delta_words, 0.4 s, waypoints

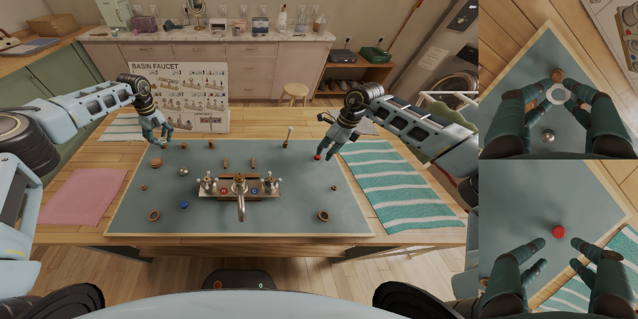R 334 452 402, 0 100 0, 75 0 66, 36, tips 19 -26 131, 19 26 131, -19 26 131, -19 -26 131. L -317 459 475, 0 100 0, 67 0 74, 14, tips 19 14 131, 19 -16 130, -19 -17 131, -19 17 131. Base. Head 0 51. Camera 534, 0 78 63, 100 0 0

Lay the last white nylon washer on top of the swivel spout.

R right 0 open 1t500500500i500500500m500500500r500500500 L right 85 up 78 near 56 cw 12 close 14t500497499i500506498m500506498r500494498 B500500500
